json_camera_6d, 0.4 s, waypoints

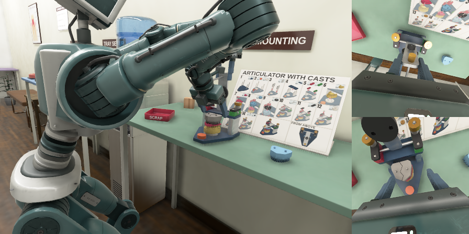R 143 -21 796, 37 65 66, 74 22 -63, 84. L 191 -161 849, -5 96 27, 76 21 -62, 40. Base. Camera 313, 4 -96 -28
{"right": {"position": [0.143, -0.021, 0.796], "rotation": [0.556, -0.728, 0.401, 0.742, 0.218, -0.634], "gripper": 0.084}, "left": {"position": [0.191, -0.161, 0.849], "rotation": [0.651, -0.172, 0.740, 0.758, 0.209, -0.618], "gripper": 0.040}, "base": [0.000, 0.000, 0.000]}

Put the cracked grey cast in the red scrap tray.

{"right": {"position": [0.125, -0.022, 0.809], "rotation": [0.551, -0.734, 0.398, 0.747, 0.219, -0.628], "gripper": 0.084}, "left": {"position": [0.191, -0.160, 0.850], "rotation": [0.653, -0.187, 0.734, 0.757, 0.207, -0.620], "gripper": 0.039}, "base": [-0.001, 0.000, 0.000]}
